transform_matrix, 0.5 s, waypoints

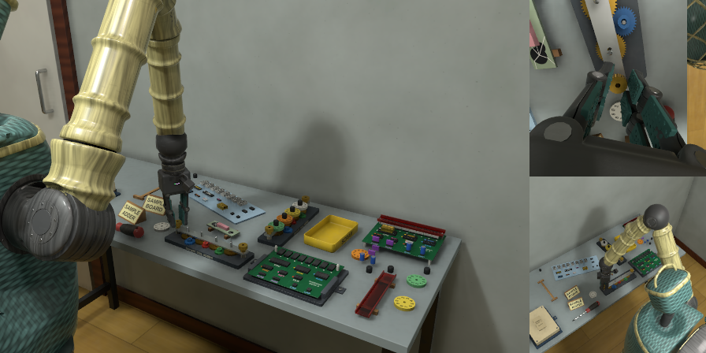R 541 -92 65, 1 1 -100, -79 61 0, 21. Base. Camera -483 -908 715, 82 43 -38, 46 -89 0
matrix: -0.608 -0.794 0.008 0.541 -0.793 0.609 0.014 -0.092 -0.016 0.003 -1.000 0.065; gripper: 0.021
base: 0.000 0.000 0.000

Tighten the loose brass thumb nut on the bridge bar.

matrix: -0.052 -0.999 0.011 0.541 -0.999 0.052 0.006 -0.093 -0.007 -0.010 -1.000 0.066; gripper: 0.036
